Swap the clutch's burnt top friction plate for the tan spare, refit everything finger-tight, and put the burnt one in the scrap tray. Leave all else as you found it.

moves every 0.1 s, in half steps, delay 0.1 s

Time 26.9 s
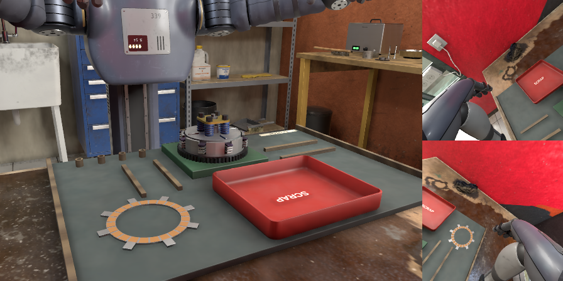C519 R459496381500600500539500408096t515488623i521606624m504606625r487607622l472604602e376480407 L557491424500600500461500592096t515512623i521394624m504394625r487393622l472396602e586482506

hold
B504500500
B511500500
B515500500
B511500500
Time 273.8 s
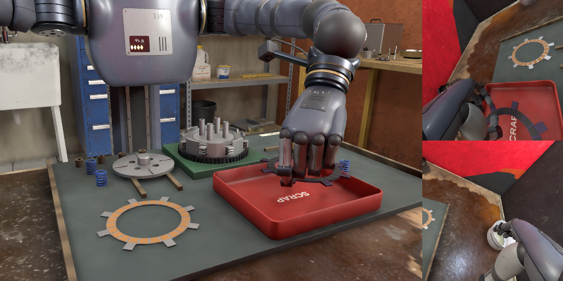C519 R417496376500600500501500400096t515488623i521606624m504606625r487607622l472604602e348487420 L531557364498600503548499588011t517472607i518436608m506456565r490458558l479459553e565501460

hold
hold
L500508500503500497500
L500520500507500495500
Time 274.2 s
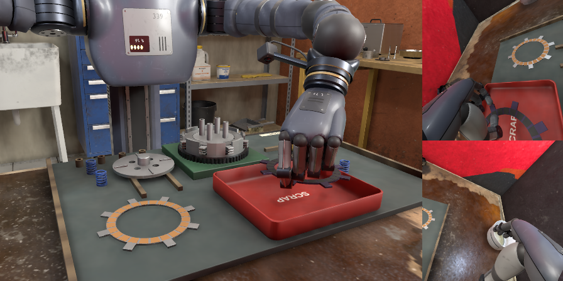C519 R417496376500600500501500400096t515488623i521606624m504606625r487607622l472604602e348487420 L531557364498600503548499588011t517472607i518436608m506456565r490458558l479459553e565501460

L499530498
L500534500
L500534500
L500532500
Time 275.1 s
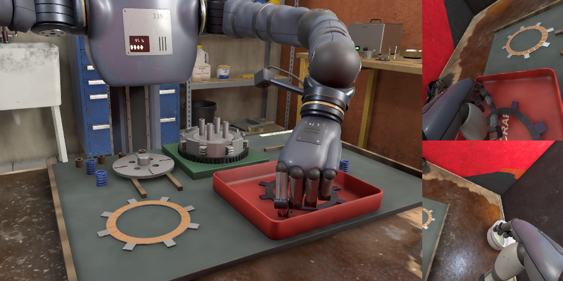C519 R417496376500600500501500400096t515488623i521606624m504606625r487607622l472604602e348487420 L531568364500600505548495588011t517472607i518436608m506456565r490458558l479459553e562506458

Lt500499499i501503499
Lt500500499i500501500
Lt500502500i500498500
Lt499503500i499497500
Lt499505500i499494499
Li499495500m500501505r500502503l500501503
Lt500502500m500501507r500502504l500501504
Lm500501507r500503504l500501503
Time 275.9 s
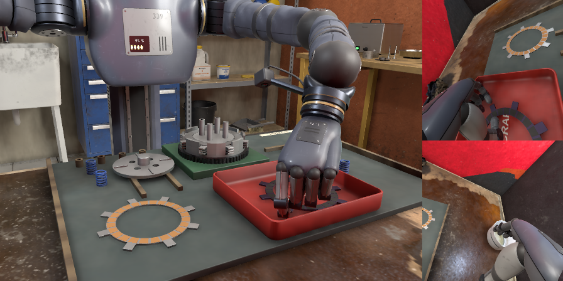C519 R417496376500600500501500400096t515488623i521606624m504606625r487607622l472604602e348487420 L532567364500600505548495588018t516476607i517431608m506456565r490458558l478459553e562506458

L498484501t500501500i500497500m500500505r500502503l500500502e502482499
L498458501r500500502l500500502
L500434500i500498499r500500502
L498422501m500500501l500500502
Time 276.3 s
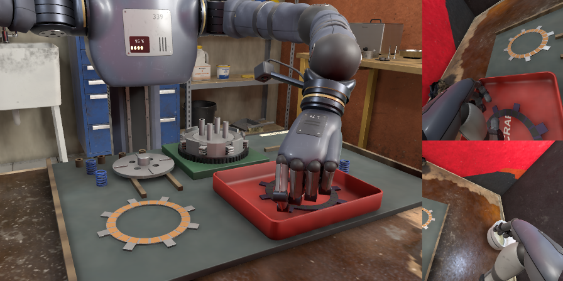C519 R417496376500600500501500400096t515488623i521606624m504606625r487607622l472604602e348487420 L531563364500600505548496588020t516478607i517428608m506457573r491461563l478460557e563503458

L485426495500496500500r500500502
L459442483500492500500r500499502l501501502
L434470474498490501500
L420504469497488499500e453486467
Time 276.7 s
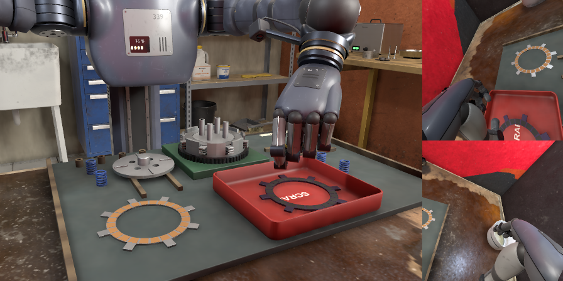C519 R417496376500600500501500400096t515488623i521606624m504606625r487607622l472604602e348487420 L527548362499600505545496589021t516478607i517428607m506457574r491461565l478460559e561495457

L414528466497486499500e442494460
L414534464497486499500
L414536464496486500500
L413536462496486500500
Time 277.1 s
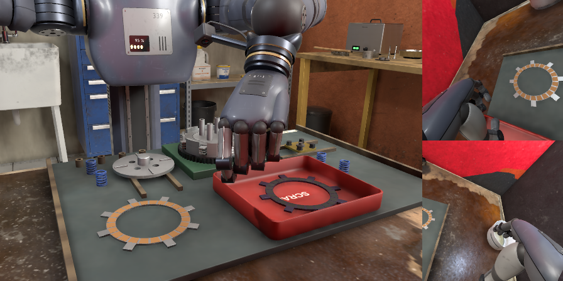C519 R417496376500600500501500400096t515488623i521606624m504606625r487607622l472604602e348487420 L509552355500600504536497593021t516478607i517428607m506457574r491460566l479461560e549494449

L414536464496486500500
L412534465496486500500e410538472
L419530467496486500500e409548479
L430530473497488499500e410544487
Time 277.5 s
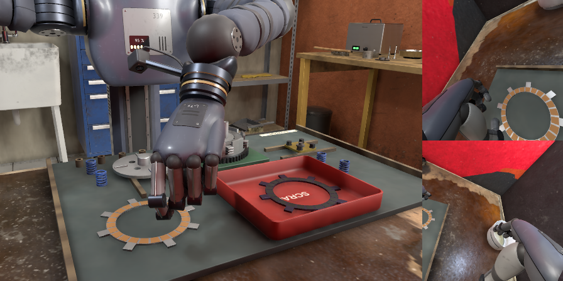C519 R417496376500600500501500400096t515488623i521606624m504606625r487607622l472604602e348487420 L489559347500600501526499597021t516478607i517428607m506457574r491460566l479461560e530500441

L452520482497492499500
L480510493
L499500498498498501500
L503500501
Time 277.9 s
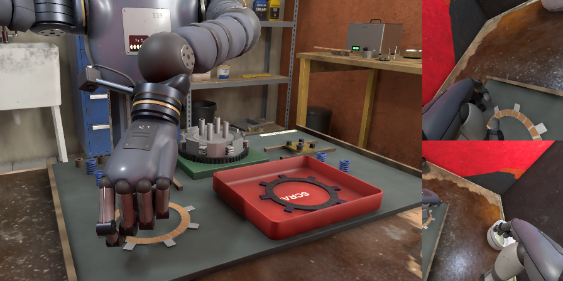C519 R416496376500600500501500400096t515488623i521606624m504606625r487607622l472604602e348487420 L478564343500600500520500598021t516478607i517428607m506457574r491460566l479461560e516507439

hold
hold
L501520497
L503538497
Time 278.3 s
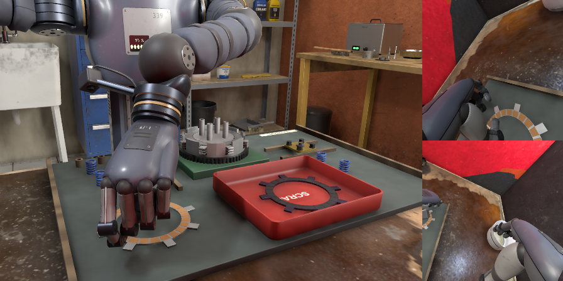C519 R416496376500600500501500400096t515488623i521606624m504606625r487607622l472604602e348487420 L479564343500600499519501598021t516478607i517428607m506457574r491460566l479461560e516507440

L499530498
hold
hold
L500504500t501500500
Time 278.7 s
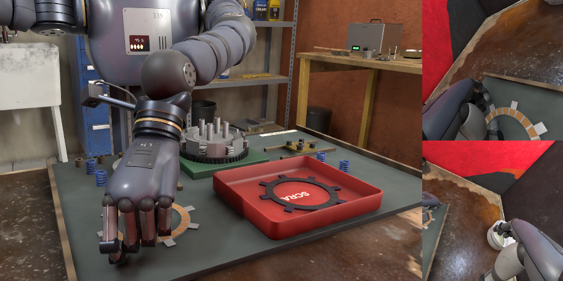C519 R417496376500600500501500400096t515488623i521606624m504606625r487607622l472604602e348487420 L479569342500600499519501598021t516478606i517428607m506457574r491460566l479461560e514510440

Lt501496500i500504501
Lt501495500
Li500505500
Li501505500
Li501505500
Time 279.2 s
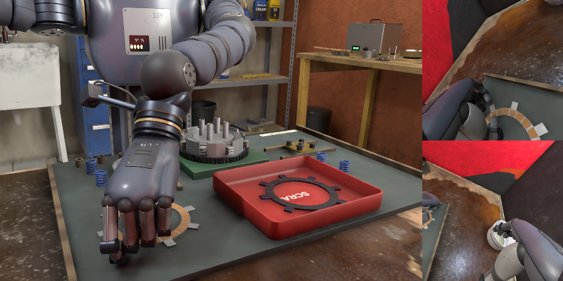C519 R416496376500600500501500400096t515488623i521606624m504606625r487607622l472604602e348487420 L479569342500600499519501598015t517474606i517431608m506457574r491460566l479461560e514510440

Lt501499500i501505500
Lt500498500i500505500
Lt500497500i500505500
Lt500496500i500505500
